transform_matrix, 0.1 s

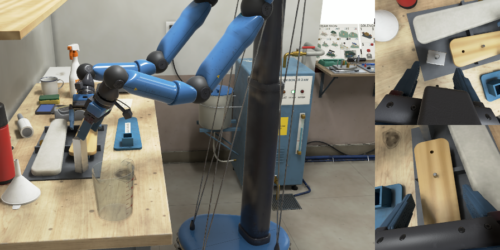R 678 4 80, 18 62 -76, 96 -28 0, 94. L 709 246 156, 38 -33 -87, -65 -76 1, 68. Base. Camera 936 1642 726, -36 -86 -37, -92 38 1
right matrix: 0.212 0.961 0.177 0.678 0.734 -0.277 0.620 0.004 0.645 -0.001 -0.764 0.080; gripper: 0.094
left matrix: 0.661 -0.649 0.376 0.709 -0.559 -0.761 -0.331 0.246 0.501 0.008 -0.866 0.156; gripper: 0.068
base: 0.000 0.000 0.000

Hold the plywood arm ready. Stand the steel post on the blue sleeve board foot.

right matrix: 0.212 0.961 0.178 0.677 0.734 -0.277 0.620 0.004 0.645 -0.001 -0.764 0.080
left matrix: 0.663 -0.643 0.384 0.718 -0.555 -0.766 -0.324 0.244 0.502 0.001 -0.865 0.156
